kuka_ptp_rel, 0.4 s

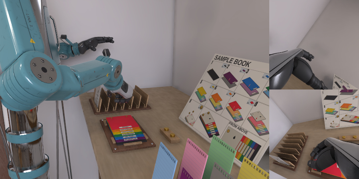R joints 11 41 -46 116 46 -44 74, 327 -48 120, -26 81 -53, 91 2 -42, 14, tips 15 32 124, 21 62 125, 4 61 125. L joints -39 32 17 121 -14 25 122, 347 293 286, 54 -84 -6, -80 -49 -34, 96, tips 15 12 123, 21 -106 124, 4 -106 125. Torso joints 461. Base. Camera 151 -943 384, 27 93 -25, 96 -28 -1

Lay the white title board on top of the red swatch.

R: PTP_REL {A1 -4.73, A2 -18.65, A3 -2.74, A4 -0.36, A5 -26.62, A6 -4.42, A7 4.73}
R: GRIP(14.4)
L: PTP_REL {A1 -0.05, A2 -0.04, A3 0.00, A4 0.10, A5 -0.03, A6 -0.04, A7 -0.03}
